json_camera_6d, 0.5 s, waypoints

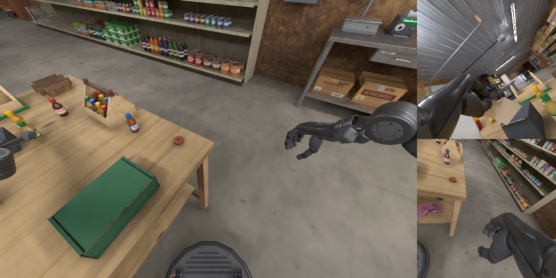R 281 38 502, -16 71 69, -43 -68 60, 30, tips 15 24 124, 21 69 125, 4 69 125, -12 70 122, -27 72 109. L -767 -8 491, -78 6 62, 45 74 50, 0, tips 15 -41 123, 22 -51 125, 4 -52 124, -13 -50 121, -28 -50 110. Base. Head 0 46. Camera 1381, 0 -67 -75
{"right": {"position": [0.281, 0.038, 0.502], "rotation": [-0.891, 0.198, -0.409, -0.426, -0.676, 0.602], "gripper": 0.030, "thumb": [0.015, 0.024, 0.124], "index": [0.021, 0.069, 0.125], "middle": [0.004, 0.069, 0.125], "ring": [-0.012, 0.070, 0.122], "little": [-0.027, 0.072, 0.109]}, "left": {"position": [-0.767, -0.008, 0.491], "rotation": [0.426, -0.675, 0.602, 0.452, 0.735, 0.505], "gripper": 0.000, "thumb": [0.015, -0.041, 0.123], "index": [0.022, -0.051, 0.125], "middle": [0.004, -0.052, 0.124], "ring": [-0.013, -0.050, 0.121], "little": [-0.028, -0.050, 0.110]}, "base": [0.000, 0.000, 0.000], "head": [0.000, 0.801]}

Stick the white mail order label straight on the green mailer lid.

{"right": {"position": [0.281, 0.038, 0.501], "rotation": [-0.891, 0.197, -0.409, -0.426, -0.677, 0.601], "gripper": 0.030, "thumb": [0.015, 0.024, 0.124], "index": [0.021, 0.069, 0.125], "middle": [0.004, 0.069, 0.125], "ring": [-0.012, 0.070, 0.122], "little": [-0.027, 0.073, 0.109]}, "left": {"position": [-0.651, -0.011, 0.463], "rotation": [0.500, -0.647, 0.575, 0.457, 0.762, 0.459], "gripper": 0.000, "thumb": [0.016, -0.049, 0.121], "index": [0.020, -0.045, 0.123], "middle": [0.005, -0.050, 0.123], "ring": [-0.012, -0.050, 0.121], "little": [-0.028, -0.050, 0.110]}, "base": [0.000, 0.000, 0.000], "head": [0.001, 0.800]}
